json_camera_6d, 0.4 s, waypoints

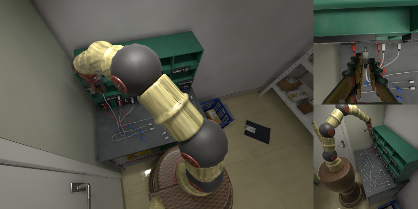R -339 -86 856, -6 30 95, 97 -22 13, 12. Base. Camera 1824, 0 -50 -87
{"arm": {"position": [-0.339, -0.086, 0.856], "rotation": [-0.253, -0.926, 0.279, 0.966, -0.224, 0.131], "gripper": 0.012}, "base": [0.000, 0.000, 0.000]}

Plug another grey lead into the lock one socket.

{"arm": {"position": [-0.342, -0.096, 0.860], "rotation": [-0.252, -0.927, 0.278, 0.966, -0.224, 0.131], "gripper": 0.000}, "base": [0.000, 0.000, 0.000]}
